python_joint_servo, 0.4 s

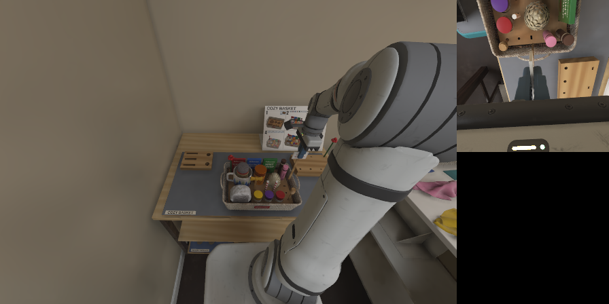R joints 23 7 115 -1 58 -110, 445 -169 290, 0 -1 -100, 100 -5 0, 3. Torso joints 553. Base. Camera 4 148 748, 71 -2 -70, -3 -100 0
arm.servo_j([0.409, 0.124, 2.001, -0.012, 1.017, -1.924])
arm.gripper.move(0.003)
torso.move(0.553)
base.move(0.000, 0.000, 0.000)

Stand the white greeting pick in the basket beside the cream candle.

arm.servo_j([0.398, 0.153, 2.089, -0.010, 0.904, -1.914])
arm.gripper.move(0.000)
